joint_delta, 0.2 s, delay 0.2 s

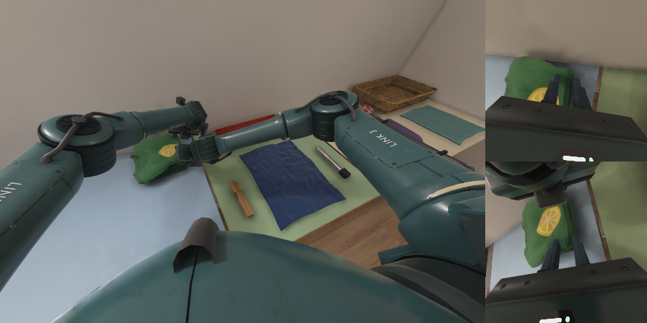R joints 84 10 -110 86 -146 39 -73, 558 104 74, 60 47 -65, 22 -87 -44, 25. L joints 86 -2 -117 40 -118 72 62, 689 138 75, 48 49 -72, 23 -87 -43, 25. Torso joints 381. Base. Head -12 48. Camera 106 -16 508, 65 -14 -74, -21 -98 0

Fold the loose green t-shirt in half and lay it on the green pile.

R572505486562591560455500 L556570526655507517574500 B500500500
